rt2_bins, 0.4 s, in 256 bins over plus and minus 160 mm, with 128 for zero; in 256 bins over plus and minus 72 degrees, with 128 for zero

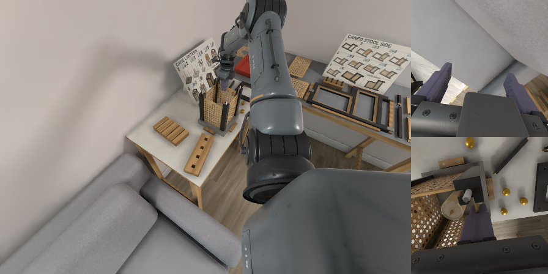R 112 -844 198, 0 1 -100, -50 -86 -1, 3. L 634 97 176, 0 0 -100, 0 -100 0, 94. Base. Head -86 55. Camera 165 -72 794, 4 -58 -82, -100 -7 0

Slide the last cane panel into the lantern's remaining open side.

0 128 128 128 128 128 128 196 128 128 128 128 128 128 0 128 128 128 128 128
